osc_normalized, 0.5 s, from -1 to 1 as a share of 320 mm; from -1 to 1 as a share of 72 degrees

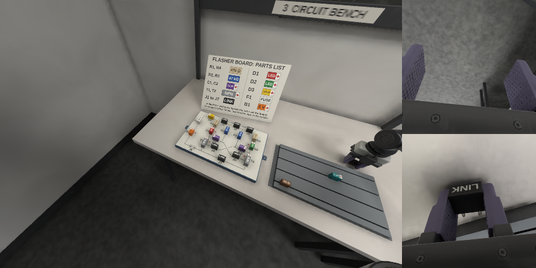R 188 -768 -1, 0 -1 -100, -92 -40 0, 32. L 526 452 263, 0 0 -100, 64 -77 0, 94. Base. Head -25 52. Camera 228 -32 553, 56 -26 -79, -42 -91 0

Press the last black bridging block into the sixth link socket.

[0.002, 0.000, 0.121, 0.000, 0.000, 0.000, 1.00, 0.000, 0.000, 0.000, 0.000, 0.000, 0.000, -1.00, 0.000, 0.000, 0.000, 0.000, 0.000]
